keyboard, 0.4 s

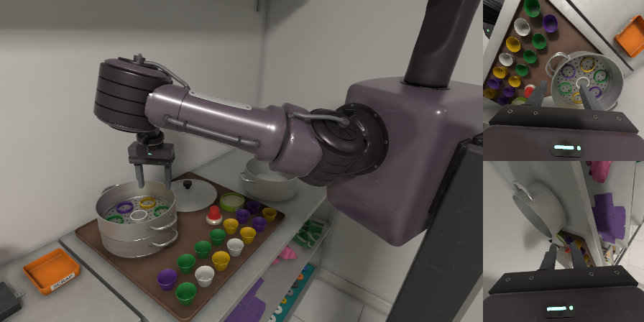R 407 524 930, -83 53 20, 29 70 -66, 28. L -220 433 681, 0 100 0, -100 0 3, 65. Base. Camera 676, 3 45 89, 100 -6 0

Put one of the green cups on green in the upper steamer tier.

L> d56 f39 s50
